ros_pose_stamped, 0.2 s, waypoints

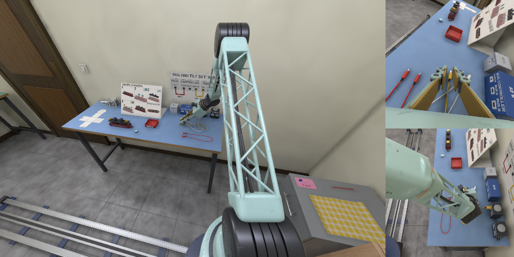R 895 -275 64, 50 51 -71, 81 -55 17, 19. Base. Camera 51 164 789, 64 -41 -65, -54 -84 0
pose: {position: {x: 0.8955, y: -0.2747, z: 0.0635}, orientation: {x: -0.800, y: -0.461, z: -0.370, w: 0.104}}
gripper: {position: 0.0189}
base: {forward: 0.0000, left: 0.0000, turn_left: 0.000}

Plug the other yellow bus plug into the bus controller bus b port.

pose: {position: {x: 0.8955, y: -0.2747, z: 0.0609}, orientation: {x: -0.801, y: -0.459, z: -0.370, w: 0.103}}
base: {forward: 0.0001, left: 0.0000, turn_left: 0.000}
